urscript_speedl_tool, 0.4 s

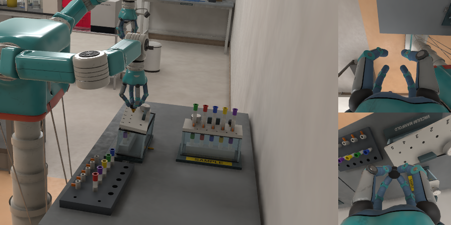R -83 515 1418, 1 100 0, 94 -1 33, 20, tips 0 -18 122, 17 0 121, 0 16 122, -17 0 121. L -165 388 1976, -1 100 -1, 63 0 -77, 42, tips 0 28 123, 28 0 123, 0 -28 123, -28 0 123. Base. Camera 1555, 3 36 93, 100 -8 0

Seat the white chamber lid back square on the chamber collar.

speedl(in_tool([-0.125, -0.104, 0.034, 0.00, 0.01, 1.41]), a=5) # right
rq_move(244) # right
set_thumb([0.000, 0.000, 0.000]) # right
set_index([0.000, 0.000, 0.003]) # right
set_middle([0.000, 0.000, 0.000]) # right
set_ring([0.000, 0.000, 0.000]) # right
speedl(in_tool([-0.088, 0.193, 0.063, 0.07, -0.07, -0.03]), a=5) # left
rq_move(169) # left
set_thumb([0.000, 0.000, 0.000]) # left
set_index([0.000, 0.000, 0.000]) # left
set_middle([0.000, 0.000, 0.000]) # left
set_ring([0.000, 0.000, 0.000]) # left
set_base([0.000, 0.000, 0.000])
